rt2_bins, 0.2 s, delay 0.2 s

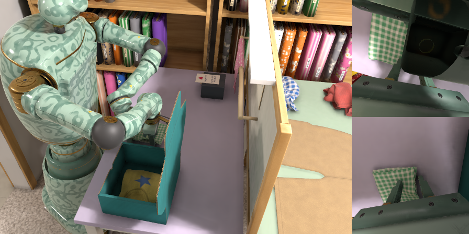R 434 -57 26, -1 14 -99, 1 -99 -14, 42. L 337 -60 27, 7 15 -99, 1 -99 -15, 42. Base. Camera 675 -936 944, -12 74 -66, 99 17 0

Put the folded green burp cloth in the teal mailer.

0 128 129 136 124 127 128 158 128 129 135 124 127 128 159 128 128 128
